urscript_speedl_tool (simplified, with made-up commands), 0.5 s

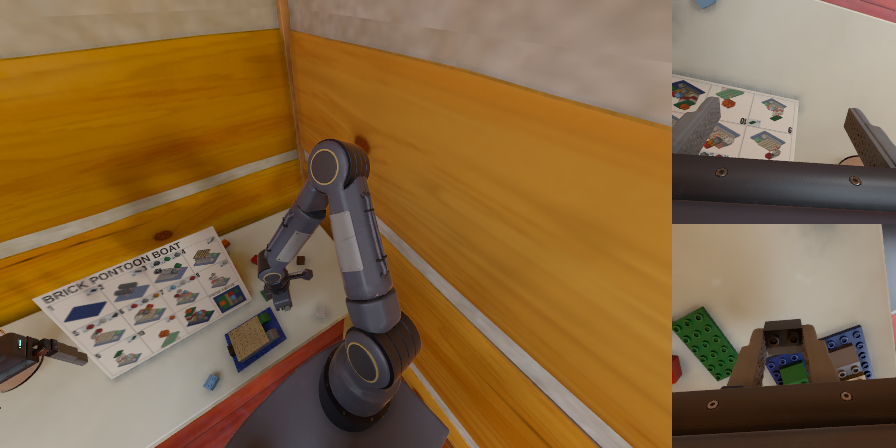R -164 714 313, 0 100 0, 31 0 -95, 30. L -537 493 62, 0 100 0, -74 0 -68, 110. Base. Camera 1524, 0 73 68, 100 0 0

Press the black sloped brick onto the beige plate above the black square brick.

right: speedl(in_tool([-0.247, 0.095, -0.026, -0.01, 0.00, -0.40]), a=5)
right: rq_move(208)
left: speedl(in_tool([0.000, 0.001, 0.000, 0.00, 0.00, 0.00]), a=5)
left: rq_move(0)
set_base([0.000, 0.000, 0.000])
